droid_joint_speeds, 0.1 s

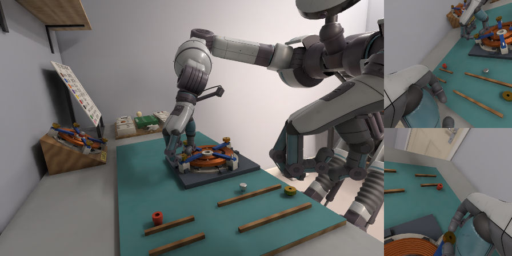R joints 143 28 -120 103 74 -40 51, 773 40 67, 0 -2 -100, 81 58 -1, 13, tips 25 35 132, 26 80 135, 9 56 79. L joints 150 84 -115 118 91 -54 4, 642 389 125, 0 0 -100, -86 51 0, 17, tips 24 -32 133, 26 -84 135, 9 -54 93. Torso joints 363. Base. Camera 923 626 313, -30 -92 -25, -94 33 -9

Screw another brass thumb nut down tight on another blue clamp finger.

[-0.23, 0.12, 0.26, -0.26, 1.14, 0.15, -2.04, 0.90, 0.000, 0.000, 0.000, 0.000, 0.000, 0.000, 0.000, 0.000, 0.000, 0.00, 0.00, 0.00, 0.00, 0.00, 0.00, 0.00, 0.86, 0.000, 0.000, 0.000, 0.000, 0.000, 0.000, 0.000, 0.000, 0.000, 0.000, 0.000, 0.000, 0.00]
